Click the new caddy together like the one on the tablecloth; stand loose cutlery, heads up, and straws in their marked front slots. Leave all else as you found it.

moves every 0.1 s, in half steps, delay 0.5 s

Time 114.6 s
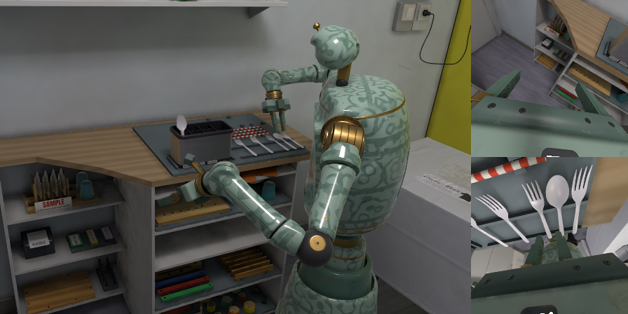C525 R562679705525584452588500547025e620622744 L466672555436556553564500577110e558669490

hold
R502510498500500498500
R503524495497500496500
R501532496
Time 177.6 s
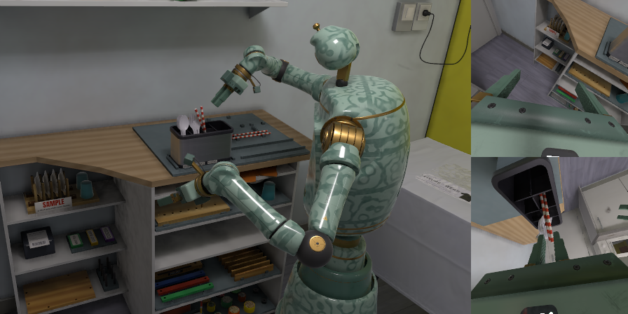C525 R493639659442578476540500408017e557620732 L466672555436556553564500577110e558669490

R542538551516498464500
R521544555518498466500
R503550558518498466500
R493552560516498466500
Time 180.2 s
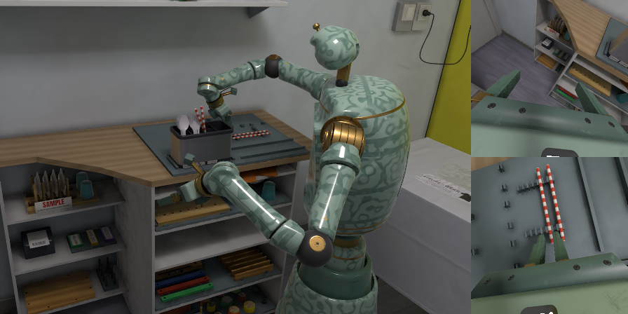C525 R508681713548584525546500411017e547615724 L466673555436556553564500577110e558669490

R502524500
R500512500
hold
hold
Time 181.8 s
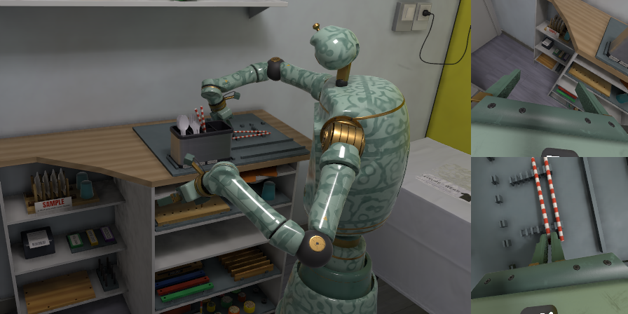C525 R508682711538590521547500412008e553616729 L466672555436556553564500577110e558669490

R492420436482502534500
R492420436482502532500
R492420436484502532500
R492418436484502534500
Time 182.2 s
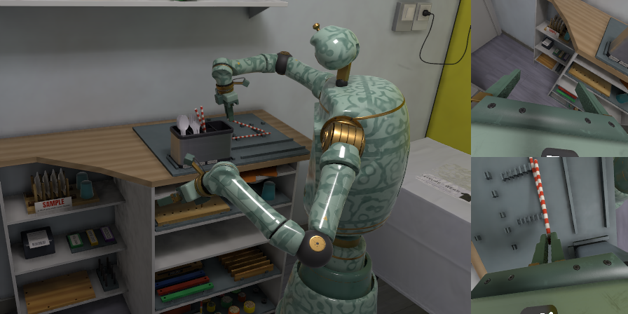C525 R507665698516598510544502410008e559612733 L466673555436556553564500577110e558669490

R492416436484502534500
R492416436484502532500
R492416436482502534500
R486422440482502534500e481496485
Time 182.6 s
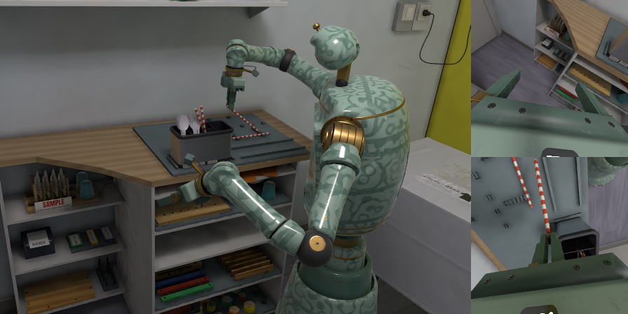C525 R504647684490599497543502410008e561610734 L466672555436556553564500577110e558669490

R480432447484502534500
R469450453484502534500
R459464459484500534500
R451478467486500533500
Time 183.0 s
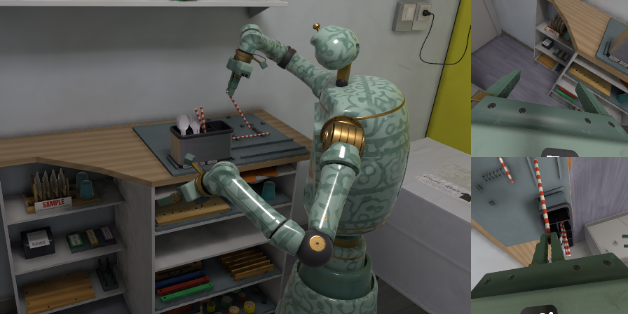C525 R502628670465593486540502409008e559606732 L466672555436556553564500577110e558669490

R450488473488500531500
R461492479490500524500
R475494488493500516500
R489496494
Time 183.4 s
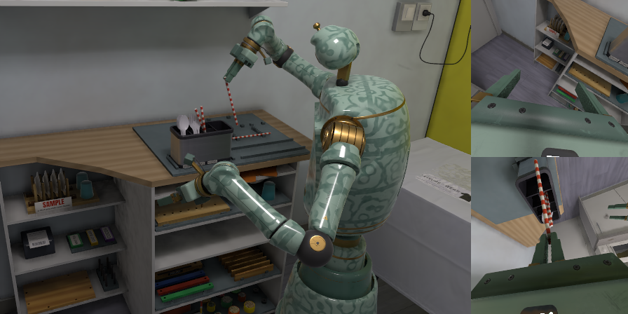C525 R497615659443578476539500408008e555607729 L466673555436556553564500577110e558669490

R498498498498500502500
hold
hold
R500516500
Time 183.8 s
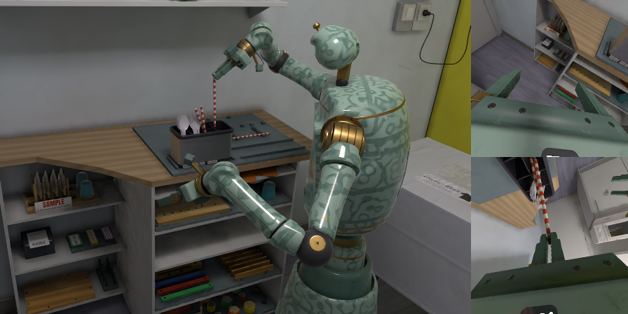C525 R487612653428563471538500408008e552612728 L466673555436556553564500577110e558669490

R498534500502498498500
R496552499
R494564499503500495500
R493568497503500493500
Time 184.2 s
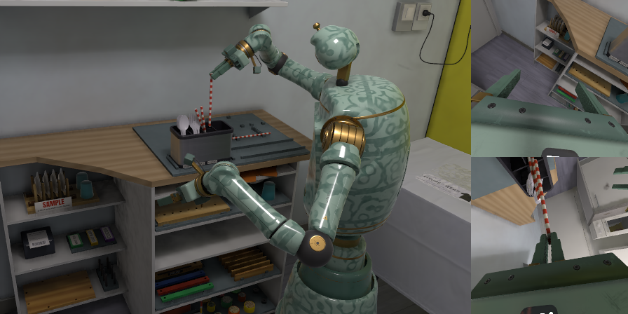C525 R486612653427561470538500408008e552613728 L466672555436556553564500577110e558669490

R493566495502500491500
R493564495504500491500
R493560495504500491500
R493550497503500493500
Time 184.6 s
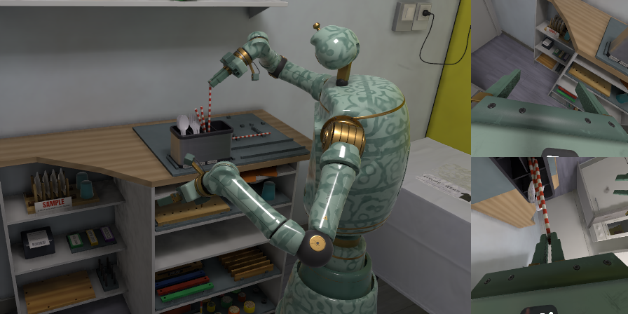C525 R485623653429563470539500408008e552618729 L466673555436556553564500577110e558669490

R496536499501500496509
R500518500
hold
hold
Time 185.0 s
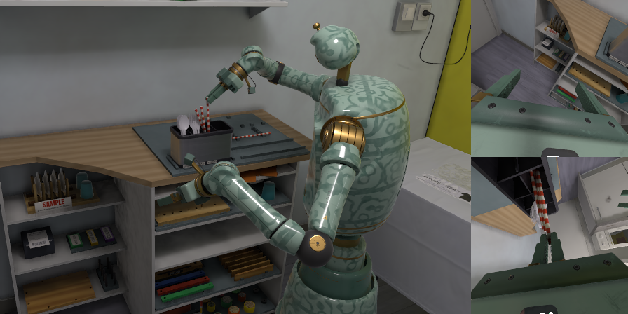C525 R483637652433569472539500408008e551624728 L466673555436556553564500577110e558669490

R502496500
R513486506
R527476511502500498500
R538478519505500493500
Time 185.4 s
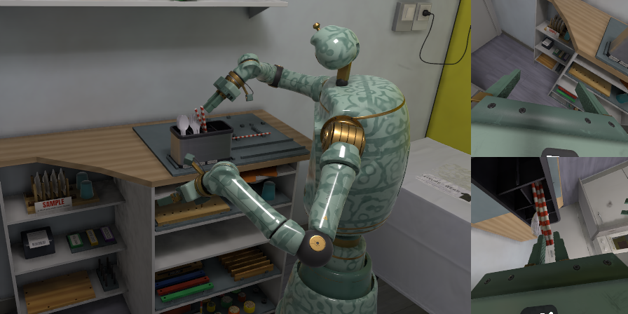C525 R483642652434570472539500408017e551626728 L466672555436556553564500577110e558669490

R547490523506500487500
R555504530510498478500
R562516537513498471500
R567522540514498469500
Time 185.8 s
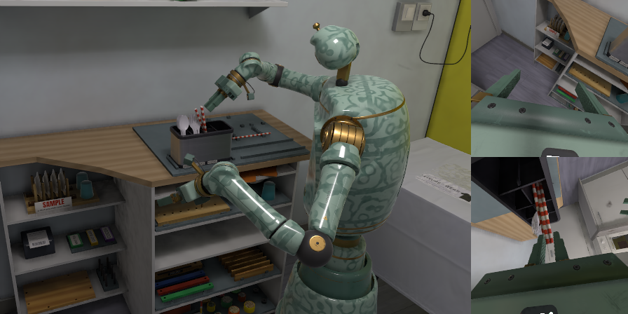C525 R486640653435571472539500408017e552625729 L466673555436556553564500577110e558669490

R571524543516498466500
R570524544516498464500
R564524545516498464500
R546532548516498466500
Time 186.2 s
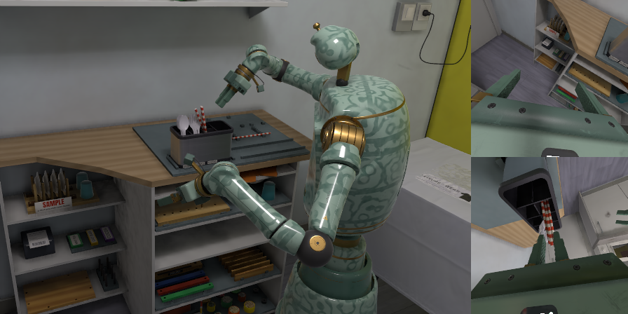C525 R497640659446581477540501408017e557620733 L466673555436556553564500577110e558669490

R528542550516500466500
R512550553517500464500
R498552553518498466500
R494554554516498466500
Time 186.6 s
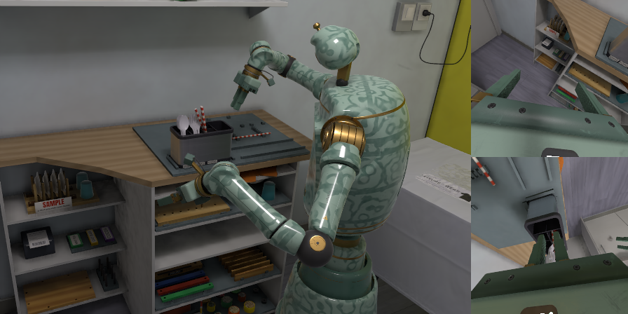C525 R510644668466593485542501409017e562617735 L466672555436556553564500577110e558669490

R492554554516498466500
R492554554516498468500
R492552554516498468500
R492552554516498468500
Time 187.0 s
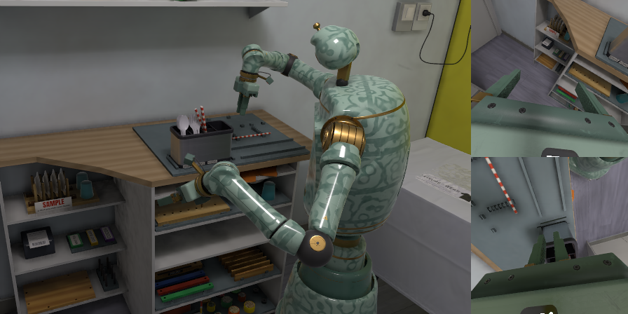C525 R515656680494600498543501410017e563616736 L466673555436556553564500577110e558669490

R492550553516498468500
R493548550517498470500
R493542546515500473500
R495532536510500480500
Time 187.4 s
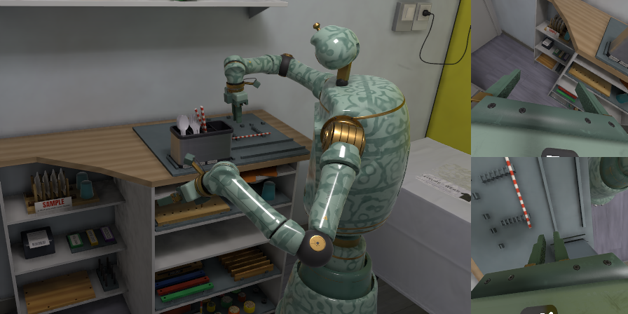C525 R513668693520598510545500411017e558615733 L466672555436556553564500577110e558669490

R496520523508498486500
R500510510
R500502502
hold
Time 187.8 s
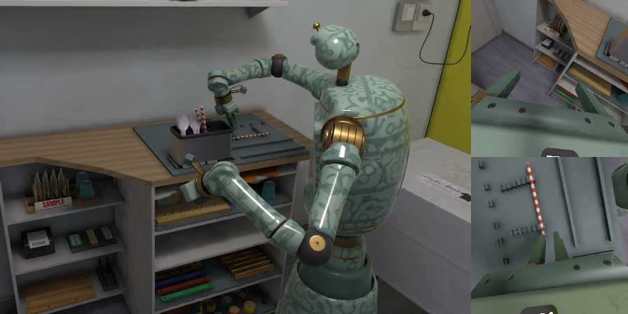C525 R512679704542588521545500411017e551616727 L466673555436556553564500577110e558669490

hold
hold
hold
hold
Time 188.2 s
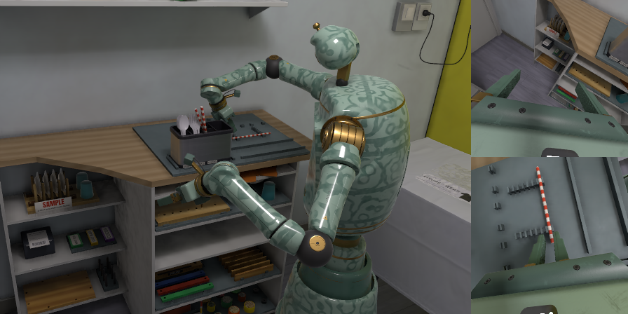C525 R511682707547585524546500411017e548616725 L466672555436556553564500577110e558669490

R504510499
R506524499
R504532499
R502534500
R502530500
R502524500
hold
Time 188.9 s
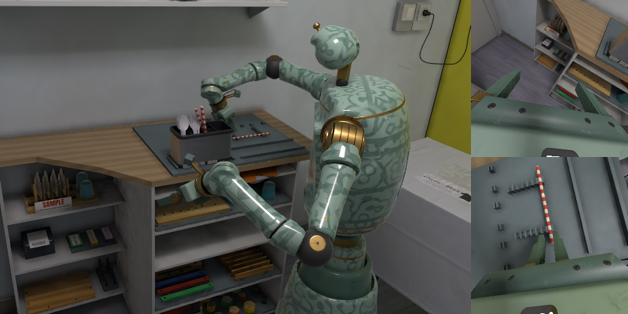C525 R511683707547585524546500411017e548618725 L466673555436556553564500577110e558669490

R500502500
R500500500
R502500500500500500492
hold
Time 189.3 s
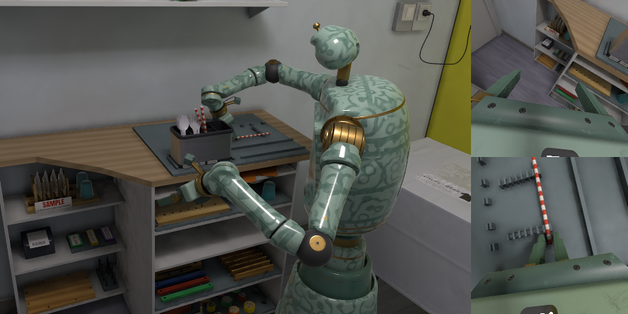C525 R512690707547585524546500411017e548622725 L466673555436556553564500577110e558669490

hold
hold
R502488500498500502500
R502472500497500507500
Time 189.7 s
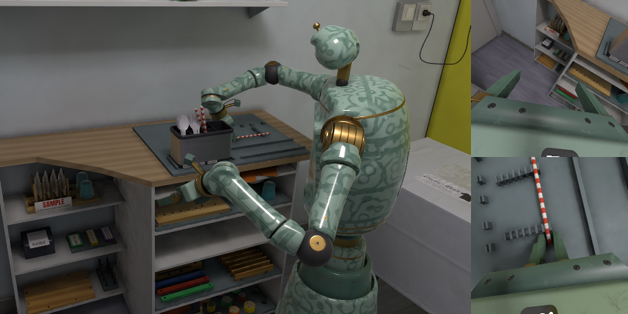C525 R512691707547585524546500411015e547622725 L466672555436556553564500577110e558669490

R500452492494500513500
R499434484490500520500
R496424470486502525500
R492422457485502529500
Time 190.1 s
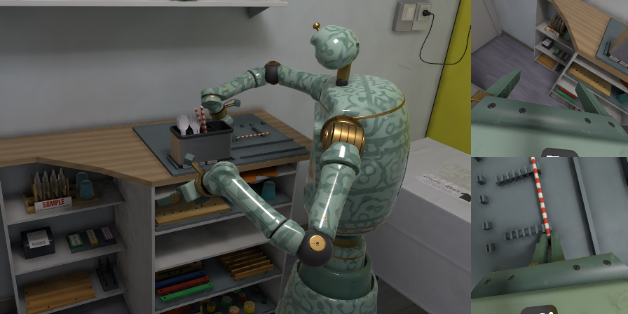C525 R512691707547585524546500411008e548622725 L466673555436556553564500577110e558669490

R490422447486502531500
R487420443484504532500
R487420443484504532500
R487420443484502534500
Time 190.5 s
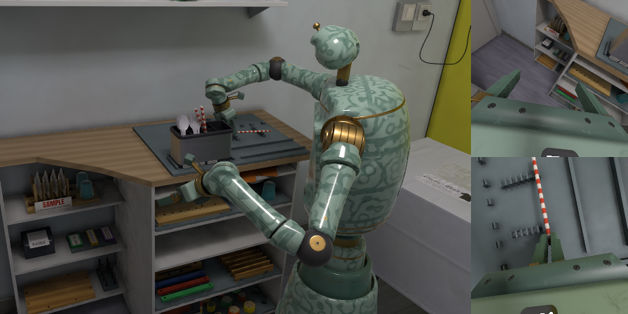C525 R511680704536591519546500411008e554616730 L466673555436556553564500577110e558669490

R489420443484502534500
R489420443484502532500
R487418445484502532500
R487418445482502534500
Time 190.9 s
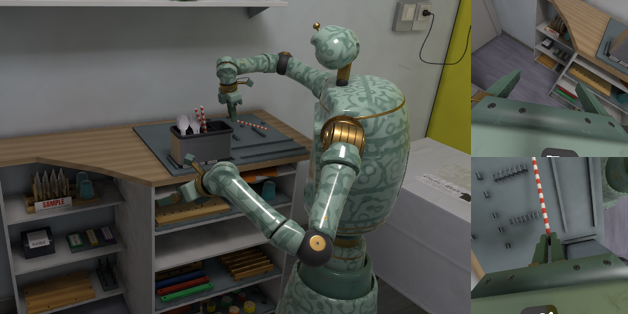C525 R508662693513599507544501410008e559612733 L466673555436556553564500577110e558669490

R489416443482502534500e493496495
R489416443484502534500
R485420446484502534500
R480426449484502534500
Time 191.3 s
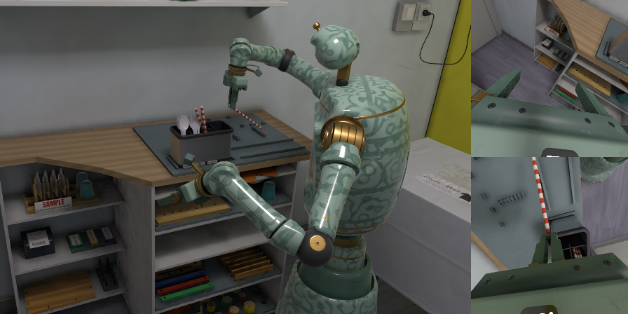C525 R506644680487599496542502409008e560609733 L466672555436556553564500577110e558669490

R472442452484502534500
R461458459484500534500
R452472464484500534500
R448482471486500531500
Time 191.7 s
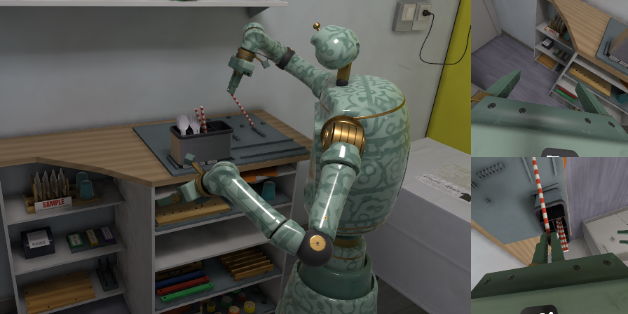C525 R503626668462591484540501408008e558607731 L466673555436556553564500577110e558669490

R455488478489500527500
R468494484492500520500
R484496491494500513500
R495498497
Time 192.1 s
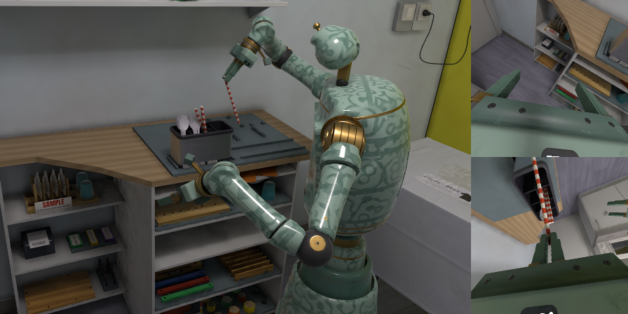C525 R495614658440576475539500408008e554609729 L466672555436556553564500577110e558669490

hold
hold
R500516498
R499534496502500498500
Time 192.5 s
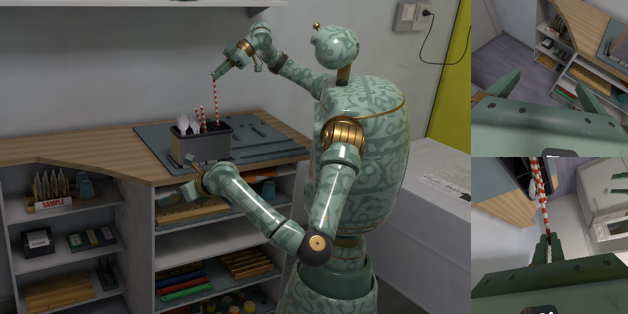C525 R487612653428563470539500408008e551613728 L466673555436556553564500577110e558669490

R498550492503500495500
R496562491503500495500
R494568491503500493500
R493566495504500491500
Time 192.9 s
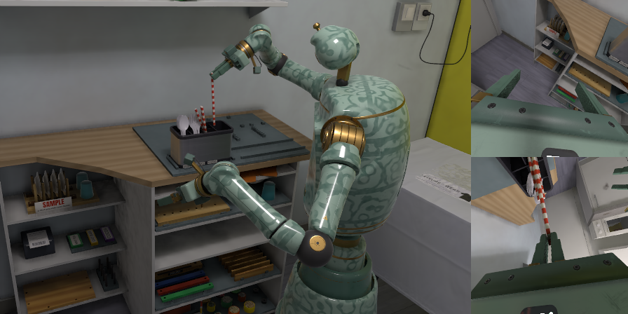C525 R486612653427561469539500408008e551614728 L466672555436556553564500577110e558669490

R495564495504500491500
R495560495502500491500
R495550495503500493500
R495534497503500495510
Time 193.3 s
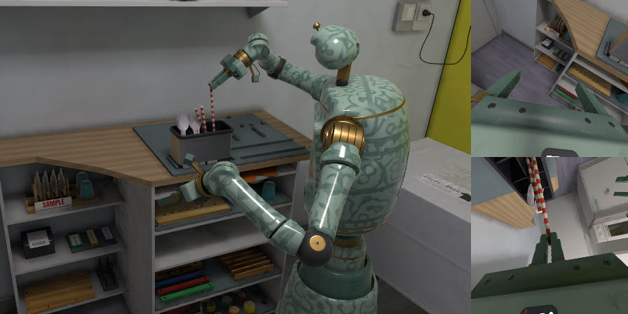C525 R486623652429564470539500408008e551618728 L466673555436556553564500577110e558669490

R500518498
hold
hold
R502496502
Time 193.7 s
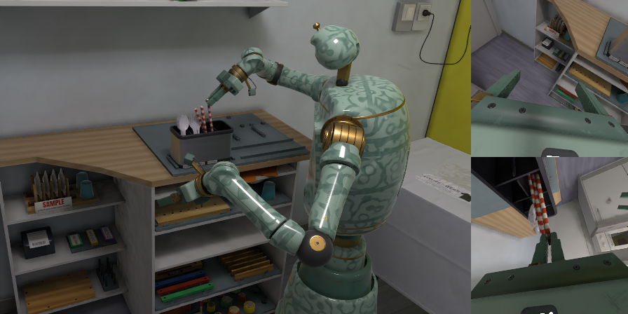C525 R484639650434570472539500408008e549625727 L466673555436556553564500577110e558669490

R511488504
R524476508
R545468514
R565466518
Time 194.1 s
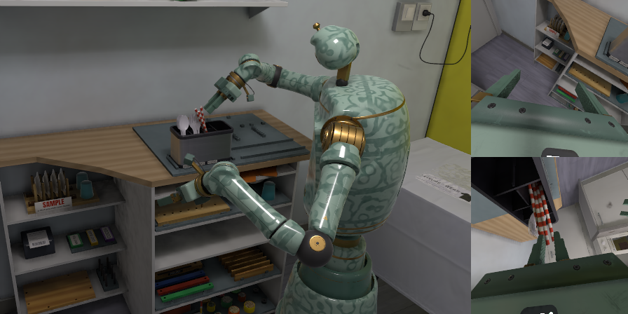C525 R484642650435571473539500408018e549626726 L466672555436556553564500577110e558669490

R577470518
R576476516500500500522
R559484511
R538490507
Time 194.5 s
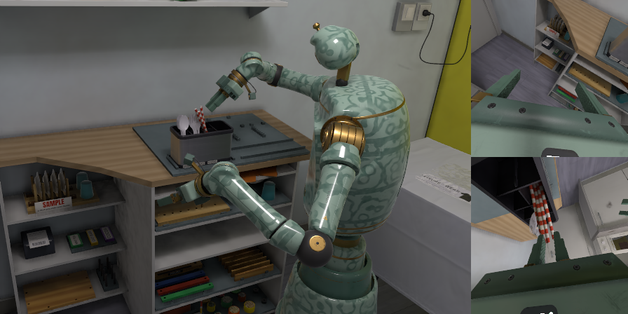C525 R487639651435571473539500408018e552623729 L466673555436556553564500577110e558669490

R519494504
hold
hold
hold
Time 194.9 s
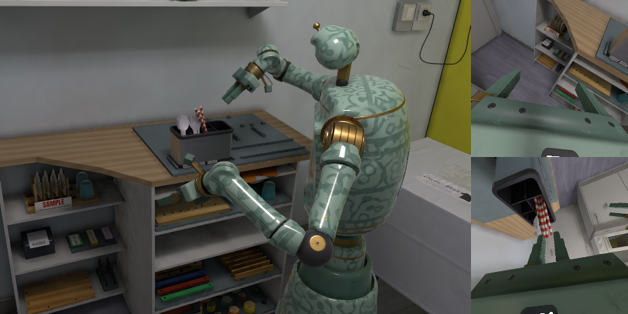C525 R503633655434570473539501408039e560620734 L466672555436556553564500577110e558669490

hold
hold
hold
hold
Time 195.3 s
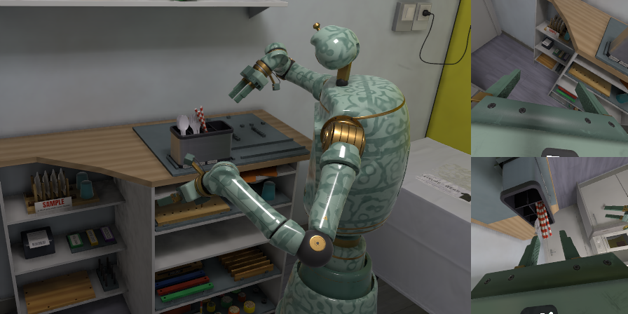C525 R506632656435571473539501408040e561619735 L466673555436556553564500577110e558669490

hold
hold
hold
hold
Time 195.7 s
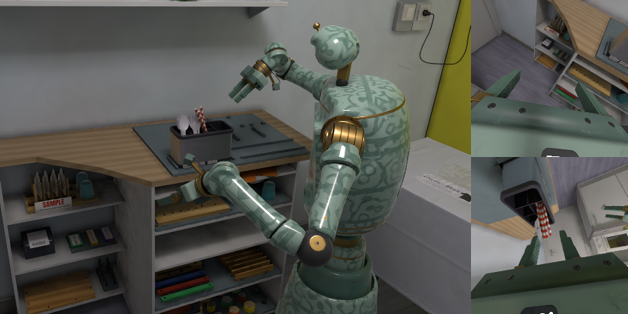C525 R506632656435571473539501408040e561619735 L466672555436556553564500577110e558669490

hold
hold
hold
hold
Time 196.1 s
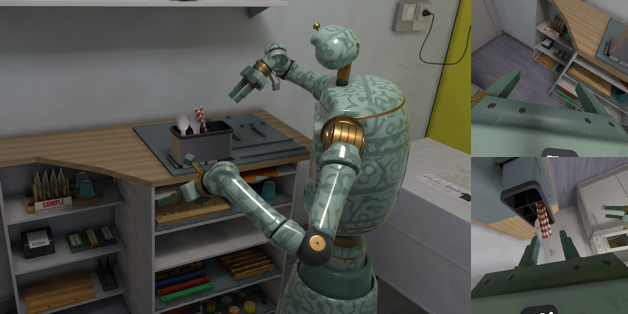C525 R506632656435571473539501408040e561619735 L466672555436556553564500577110e558669490

done
